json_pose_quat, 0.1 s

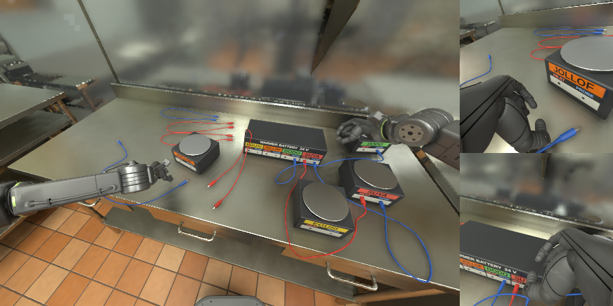R 561 -357 210, 21 51 -84, 94 -34 3, 8, tips 15 24 90, 15 54 92, 6 36 62, -8 34 55, -18 33 50. L 517 227 64, 26 -39 -88, -79 -61 4, 10, tips 14 -23 90, 14 -55 92, 6 -36 63, -8 -34 56, -18 -33 50. Base. Head 0 45. Camera 135 -1 565, 71 0 -71, 0 -100 0
{"right": {"position": [0.561, -0.357, 0.210], "rotation": [0.153, -0.782, -0.554, -0.241], "gripper": 0.008, "thumb": [0.015, 0.024, 0.090], "index": [0.015, 0.054, 0.092], "middle": [0.006, 0.036, 0.062], "ring": [-0.008, 0.034, 0.055], "little": [-0.018, 0.033, 0.050]}, "left": {"position": [0.517, 0.227, 0.064], "rotation": [0.124, 0.874, -0.422, 0.206], "gripper": 0.010, "thumb": [0.014, -0.023, 0.090], "index": [0.014, -0.055, 0.092], "middle": [0.006, -0.036, 0.063], "ring": [-0.008, -0.034, 0.056], "little": [-0.018, -0.033, 0.050]}, "base": [0.000, 0.000, 0.000], "head": [-0.001, 0.784]}

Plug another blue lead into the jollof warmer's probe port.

{"right": {"gripper": 0.009, "index": [0.014, 0.054, 0.091], "little": [-0.018, 0.033, 0.049]}, "left": {"position": [0.509, 0.203, 0.032], "rotation": [0.119, 0.888, -0.397, 0.201], "index": [0.014, -0.056, 0.092], "middle": [0.005, -0.036, 0.062], "ring": [-0.009, -0.034, 0.056]}, "head": [-0.003, 0.785]}
